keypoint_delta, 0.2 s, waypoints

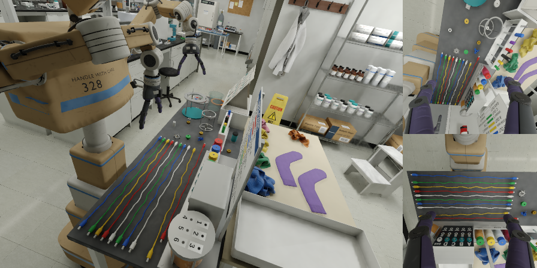R -141 421 678, 0 100 0, 31 0 95, 126, tips 0 -74 146, 0 74 147. L -4 335 1077, 16 95 -26, 98 -13 13, 126, tips 0 75 146, 0 -74 147. Base. Camera 752, 9 57 82, 99 -16 0

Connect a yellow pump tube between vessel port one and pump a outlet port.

R500500500500501500500500500 L497529514477522547522468422 B500500500
